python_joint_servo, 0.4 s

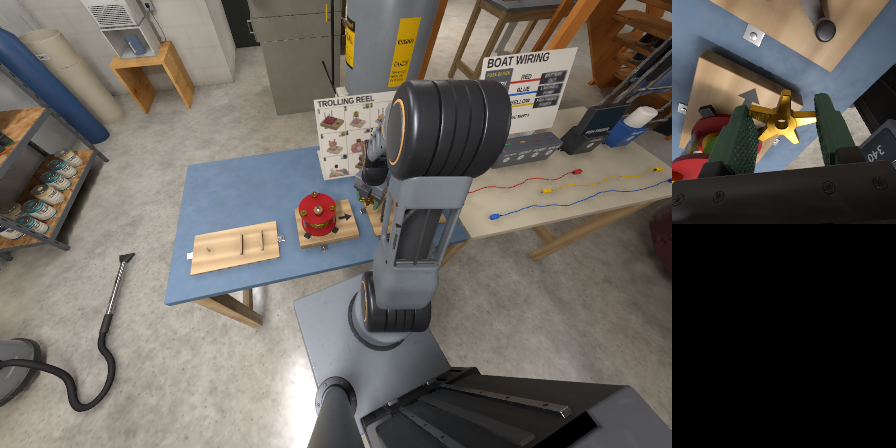R joints 21 13 128 -1 39 -142, 383 -129 960, 0 -1 -100, -86 -52 1, 51. Torso joints 522. Base. Head -22 58. Camera 4 141 1536, 49 -20 -85, -37 -93 0
arm.servo_j([0.374, 0.221, 2.227, -0.017, 0.689, -2.475])
arm.gripper.move(0.051)
torso.move(0.522)
base.move(0.000, 0.000, 0.000)
head.move(-0.383, 1.013)

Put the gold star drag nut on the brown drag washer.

arm.servo_j([0.084, 0.111, 2.213, 0.000, 0.821, -2.779])
arm.gripper.move(0.041)
